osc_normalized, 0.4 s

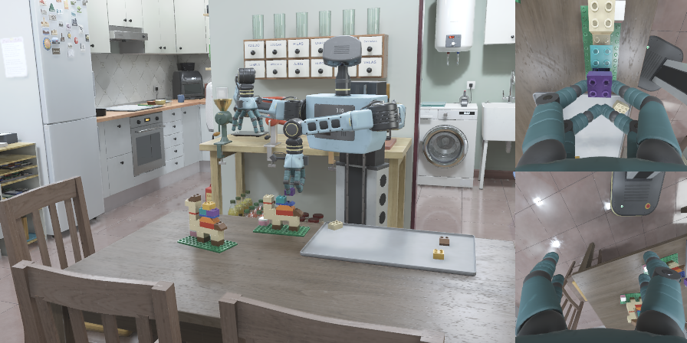R 292 -319 334, 0 0 -100, 0 100 0, 112, tips 19 -66 131, 19 66 131, -19 66 131, -19 -66 131. L 466 70 159, 0 0 -100, -93 -38 0, 24, tips 19 18 130, 19 -22 131, -19 -4 125, -19 5 126. Camera 1879 1183 609, -72 -66 -21, -67 74 -2

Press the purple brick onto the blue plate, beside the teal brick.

[0.000, 0.000, 0.000, 0.000, 0.000, 0.000, -1.00, 0.000, 0.000, 0.000, 0.000, 0.000, 0.000, 0.000, 0.000, 0.000, 0.000, 0.000, 0.000, -0.002, 0.009, -0.006, 0.000, 0.000, 0.000, 0.83, 0.000, 0.000, 0.000, 0.000, 0.000, 0.000, 0.000, 0.000, 0.000, 0.000, 0.000, 0.000]
